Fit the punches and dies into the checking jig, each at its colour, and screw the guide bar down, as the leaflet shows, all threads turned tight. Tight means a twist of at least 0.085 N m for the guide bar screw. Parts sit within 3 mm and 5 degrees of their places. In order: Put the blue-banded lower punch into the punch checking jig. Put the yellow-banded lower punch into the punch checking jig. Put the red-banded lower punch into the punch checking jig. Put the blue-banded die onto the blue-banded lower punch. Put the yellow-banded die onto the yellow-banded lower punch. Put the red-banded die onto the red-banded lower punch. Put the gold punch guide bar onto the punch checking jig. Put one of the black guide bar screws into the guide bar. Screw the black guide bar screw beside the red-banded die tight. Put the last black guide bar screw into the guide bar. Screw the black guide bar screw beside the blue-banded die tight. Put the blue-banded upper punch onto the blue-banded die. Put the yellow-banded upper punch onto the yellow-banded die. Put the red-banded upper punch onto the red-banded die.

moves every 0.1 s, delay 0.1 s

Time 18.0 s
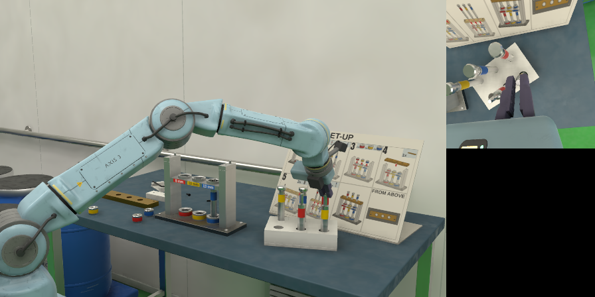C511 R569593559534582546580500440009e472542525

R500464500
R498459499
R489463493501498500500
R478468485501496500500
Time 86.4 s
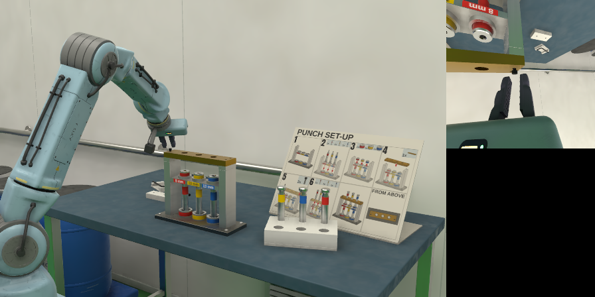C511 R458571620511579560401515498016e433507514

R501499499482465481500
R501500499483464483500
R503502499483463485500
R503502499483461487500
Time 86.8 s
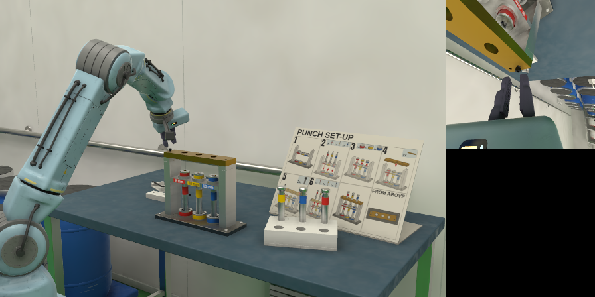C511 R458571620508589545419532451016e438511518

R502503499483461489503
R502503499484461491500
R501503499485461493500
R502502499485460495500e516522520
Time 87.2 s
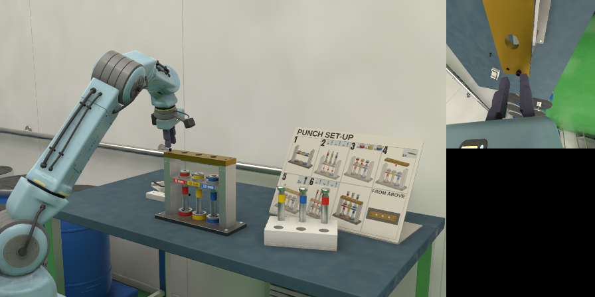C511 R459572619504597525466525409019e443517527

R502502499486460497500e521527521
R504503498488466499500
R501502499490474500500
R499501500494485500500
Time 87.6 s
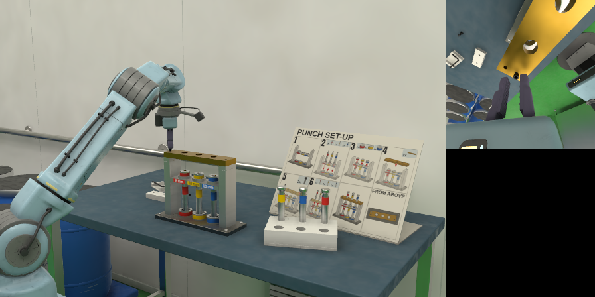C511 R461573619501600504526504404019e448527537

hold
hold
hold
R500504501
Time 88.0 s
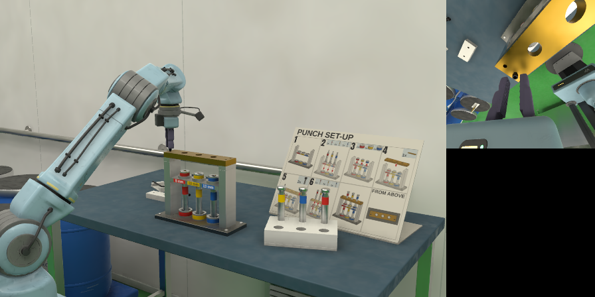C511 R460573619501600500535500406019e448528538

R500507502e505504501
R500506502
R500502502500500500481
hold
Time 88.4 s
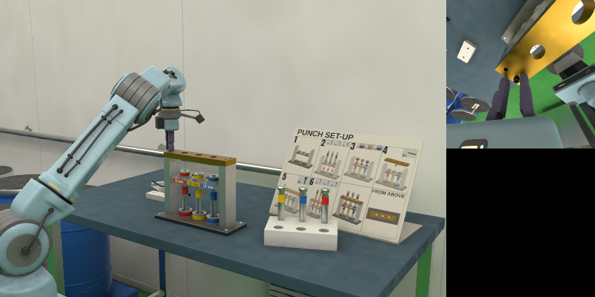C511 R460575619501600500535500406019e449529538

R500500501
hold
hold
hold
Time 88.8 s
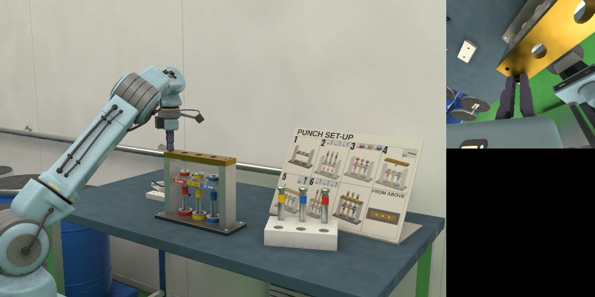C511 R460575620501600500535500406009e449529539

R500501500500503500500
R500501500500520500500e492495501
R499501499500539500500
R499501500500548500500
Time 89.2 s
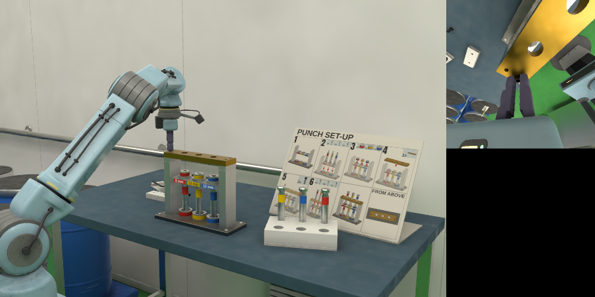C511 R460575620501600500515500401008e448528539

R499501500500550500500
R499501500500550500500
R499501501500550500500
R499501501500552499500e494498502
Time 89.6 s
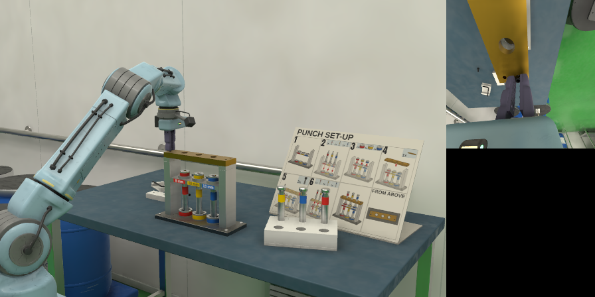C511 R459575620501600501444501417008e444526539

R499501501499551499500
R500501501500552500500
R500501501500552500500
R500501501499551500500
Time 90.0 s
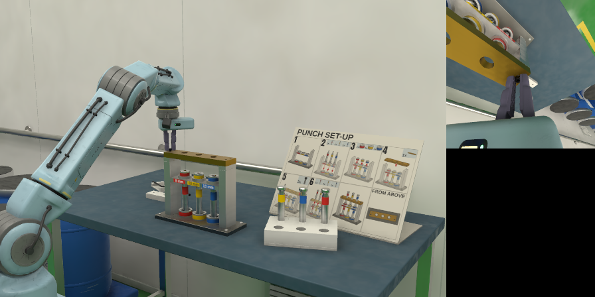C511 R459575621501600501401501489008e440524541

R501501501499553500500
R501501501500553500500e496500504
R501501501500552500500
R502501501500551500500
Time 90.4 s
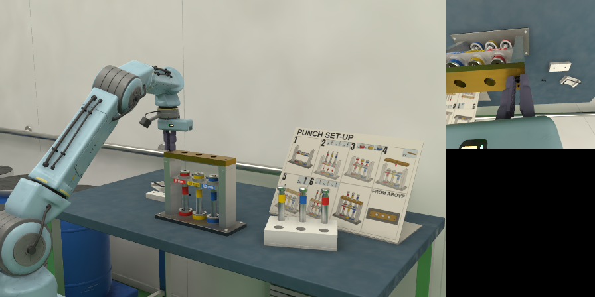C511 R459575621501600501416501554008e438524542

R502501501500552500500
R502501501500553500500
R502501500500553500500
R502501500500554501500
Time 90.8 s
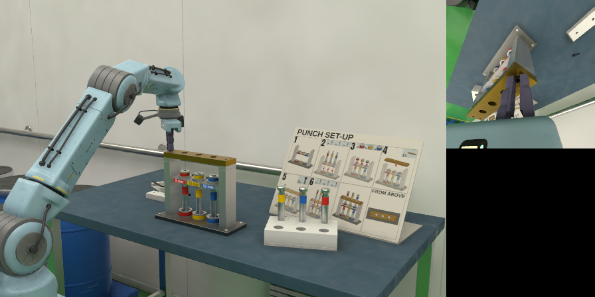C511 R460575622502600501489500599008e434523544

R502501500500554501500e496499502
R502501499500555500500
R502501499500554500500
R502502499500554500500
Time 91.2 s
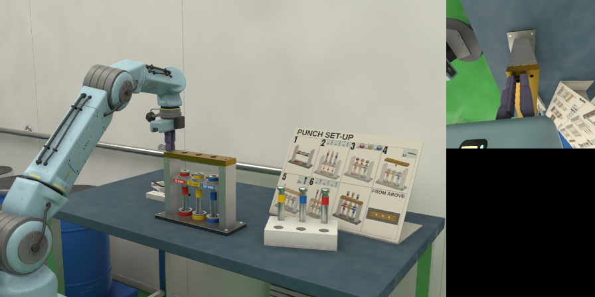C511 R461575622501600500565499576008e431523545

R502502498500553500500
R501502498500554500500
R501502498500554500500e494498501
R501502498500554500500
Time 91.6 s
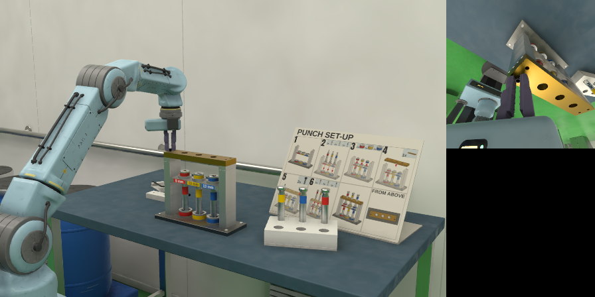C511 R461575621501600500599499516008e428522546

R500502498500554500500
R500502498500554499500
R500502498500542499500
R501502499500520500500
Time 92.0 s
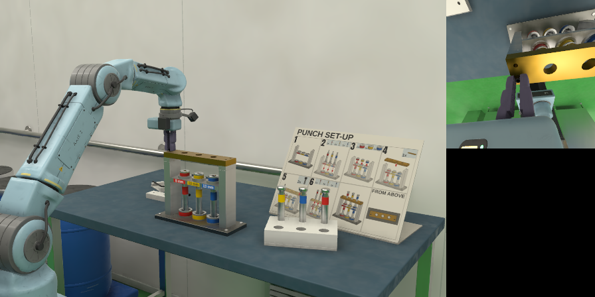C511 R461575620501600501578500437008e423521547

hold
hold
R501502500500500500510
hold
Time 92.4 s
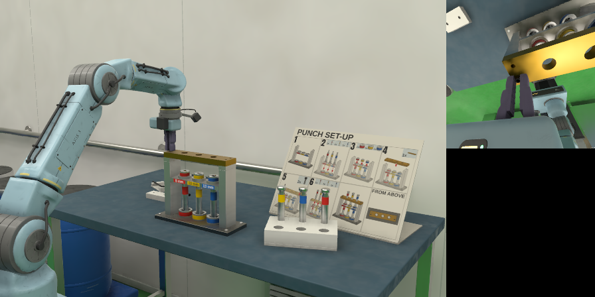C511 R461575620501600501575500433008e423521547

hold
hold
R500499500500496500500
R502498500500478500500
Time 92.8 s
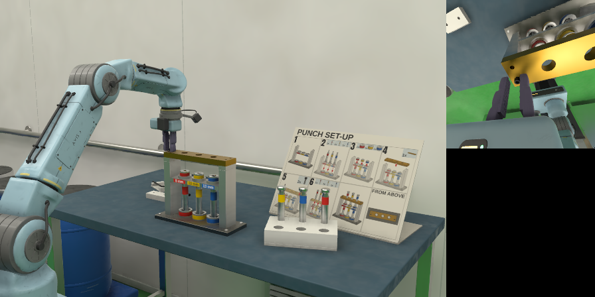C511 R461575620501600501576500435019e423521547

R503497500500459500500
R503498502500450500500
R501499504500448500500e512504498
R500501504500448500500e512505498
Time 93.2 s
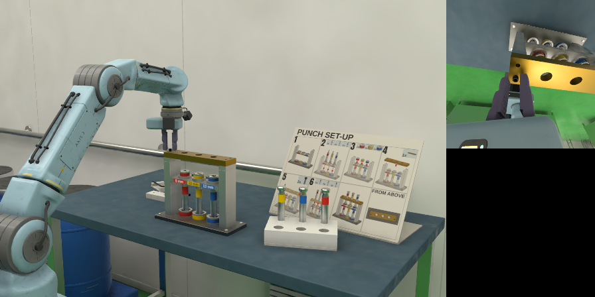C511 R462575621501600501599499488019e426522547

R500500503500447500500e510504499
R499500503500446500500
R498500503500446500500
R497501503500447500500
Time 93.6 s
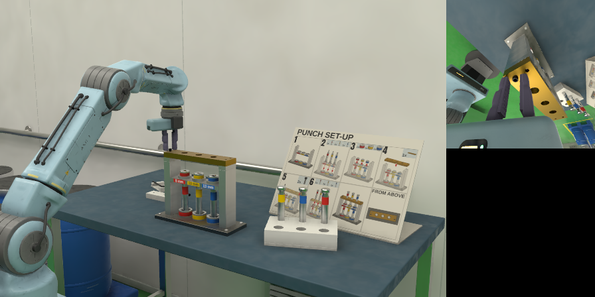C511 R462575622501600501578499562019e430523546

R496501503500446500500
R497500501499446500500
R496500500499446500500e508502497
R496500500500446500500e509501495
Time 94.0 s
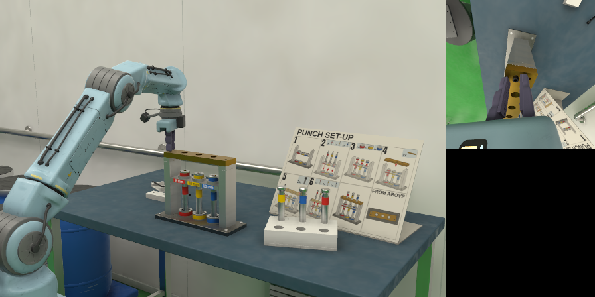C511 R460575623501600500509500600019e433524546

R497500499500446500500
R496500499500446500500
R496500498500446500500
R498500497500446500500
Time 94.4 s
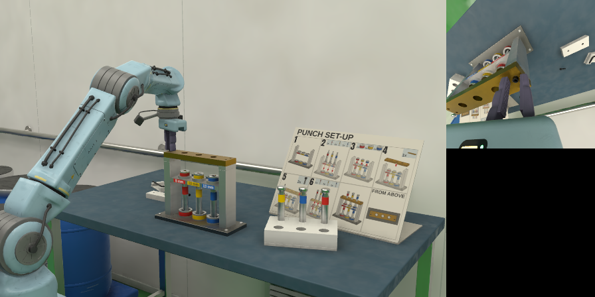C511 R459575622501600500434500575019e436524544

R498500496500446500500
R498501496500448500500
R499500496500448500500e510501493
R500500497500448500500
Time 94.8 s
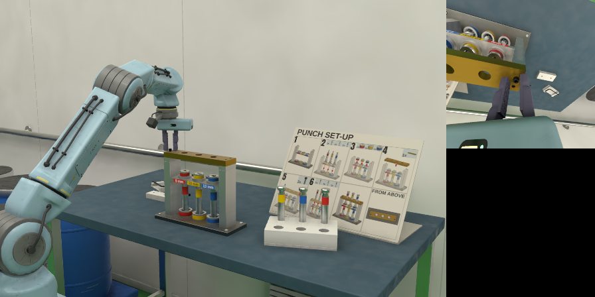C511 R458575621501600500400501505019e438524542

R502500497500449500500
R502500497500448500500
R502500497500449500500
R503500497500449500500
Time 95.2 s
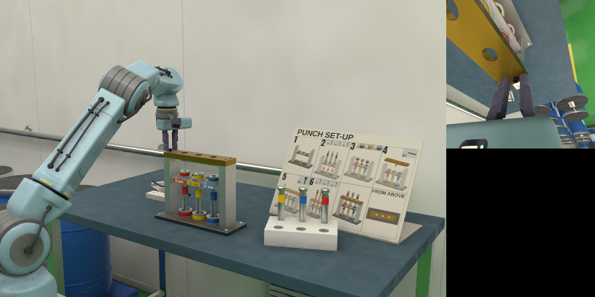C511 R459575619501600500426501433019e442525539

R503500498500450500500
R504500499500450500500e511506497
R503500500500450500500e513508498
R504500500500451501500e517511498
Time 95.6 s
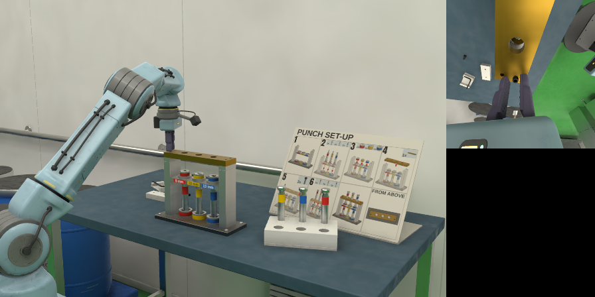C511 R460575619502600501491501400019e445526538

R502500501500462501500e516512500
R501500503500481500500
R499500503500495500482
R499500501500500500500
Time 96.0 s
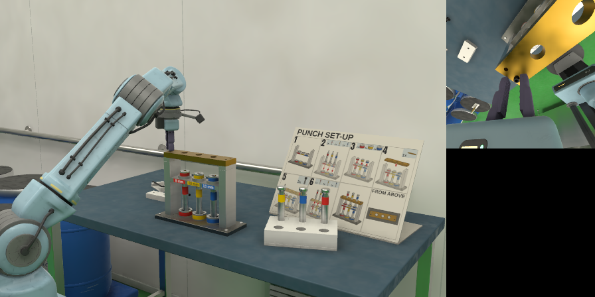C511 R460575620501600501535500406019e451530538

R500501500
hold
hold
hold
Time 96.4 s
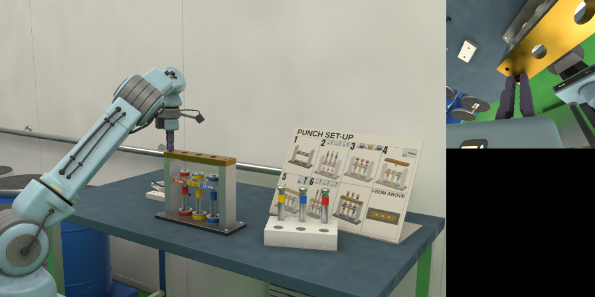C511 R460575620501600501535500406009e451530538

R500501500500511500500e495497501
R499501499500531500500e485489502
R498501500500545500500
R498501500499550500500
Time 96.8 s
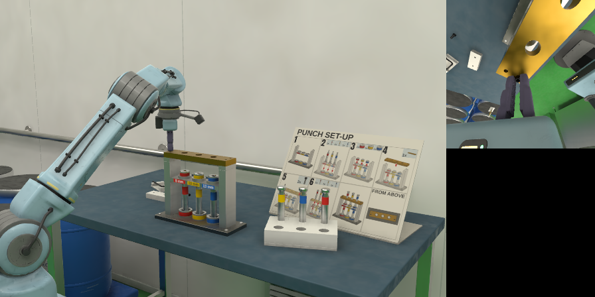C511 R460575620501600501497501400009e446527539

R498501500500550500500
R498501500500551500500
R499501501500552500500
R499501501499552500500
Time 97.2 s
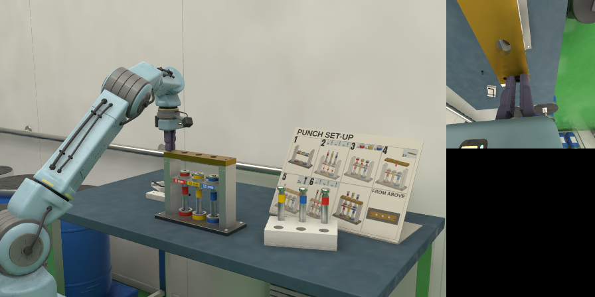C511 R459575620501600501429501430009e443525539

R499501502499551500500e495500504
R500501502500551500500
R500501502500552500500
R500501502500552500500
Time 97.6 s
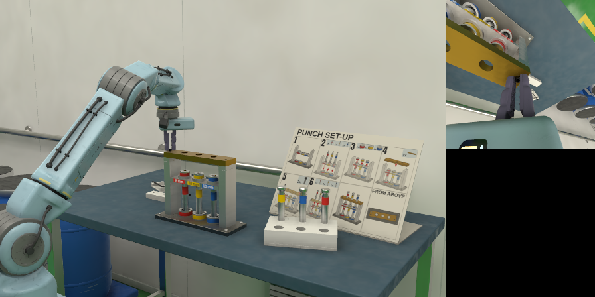C511 R459575621501600501401501490008e441525540

R501501502500552500500
R501501502499552500500
R502501502500552500500e495500504
R502501501500551500500
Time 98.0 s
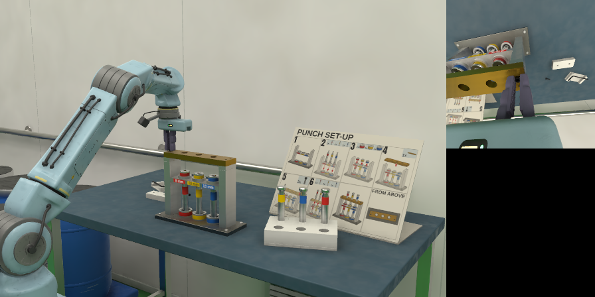C511 R459575621501600500422501563009e437524542

R502501501500551500500
R502501501500553500500
R503501500500553500500
R503501500500554500500e496500502
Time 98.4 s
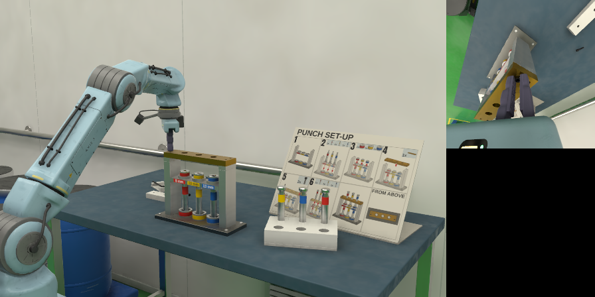C511 R460575622501600501499499600008e433523544

R503501499500554500500
R502501499500554500500
R502501499500554500500
R502501498500554500500
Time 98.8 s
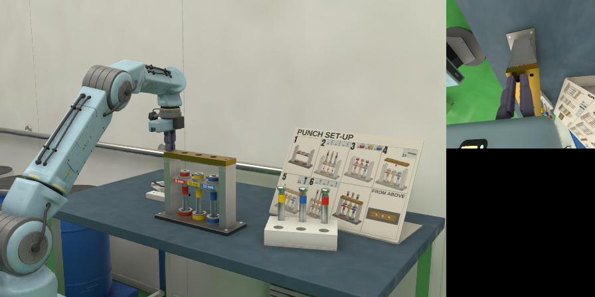C511 R461575622501600500564499577008e432523545

R502501498500554500500
R501501498500554500500
R501501498500554500500e493497501
R500501498500554500500
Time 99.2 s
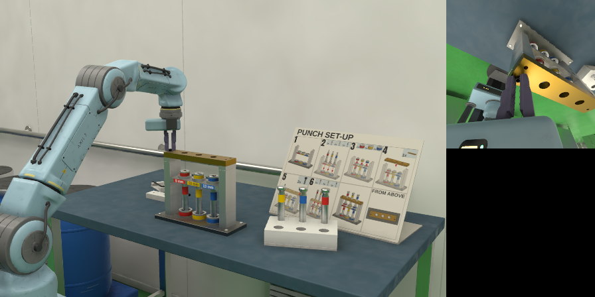C511 R461575621501600500600499506008e427522546

R500501498500553500500
R499501498500551499500
R499501499500532499500
R500501499500512500500
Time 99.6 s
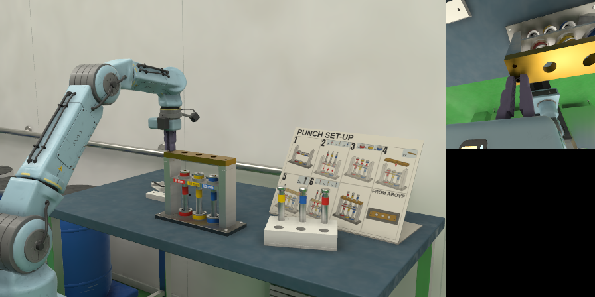C511 R461575620501600500577499436008e424521547

hold
hold
R500501500500499500510
hold
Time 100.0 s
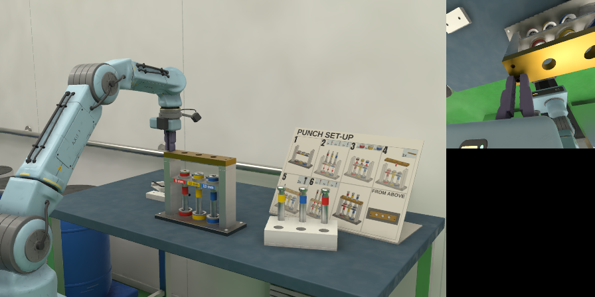C511 R461575620501600501574500433008e423521547

hold
hold
R500499500500496500500
R502498500500478500500
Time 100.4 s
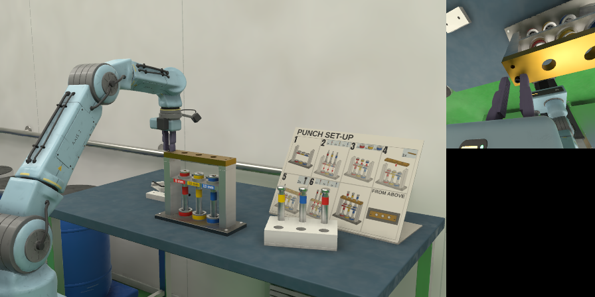C511 R461575620501600501575500434019e423521547

R504498501500459500500
R504499501500450500500e513504497
R501500503500448500500e513504497
R500500503500449500500
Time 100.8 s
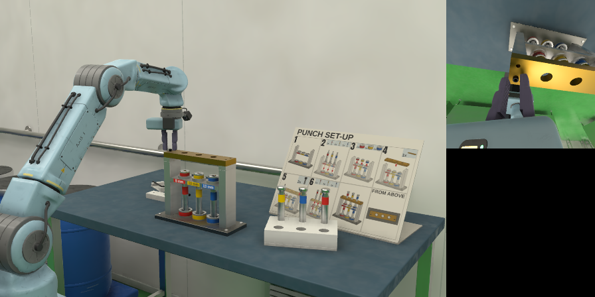C511 R462575620501600501599499488019e426522546

R499500504500447500500
R499500504500446500500
R498500503499446500500
R498500503499446500500
